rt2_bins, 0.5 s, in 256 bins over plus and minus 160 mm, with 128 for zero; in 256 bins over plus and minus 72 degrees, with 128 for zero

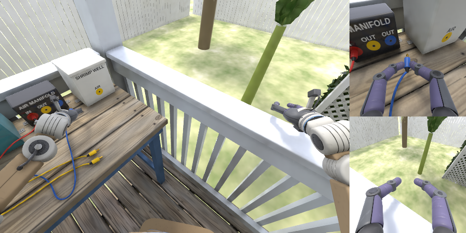R 566 -308 986, 91 0 -43, 0 -100 1, 27, tips 0 -22 146, 0 22 147. L 481 547 881, 68 50 -53, 59 -81 0, 8, tips 0 11 145, 0 -13 146. Base. Head 10 48. Camera 97 14 1379, 66 11 -75, 17 -99 0

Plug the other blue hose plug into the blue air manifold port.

0 128 128 128 128 128 128 200 128 128 128 128 128 128 144 163 124 128 128 163 255 128 126 126 128 131 125 128 128 128 128 128
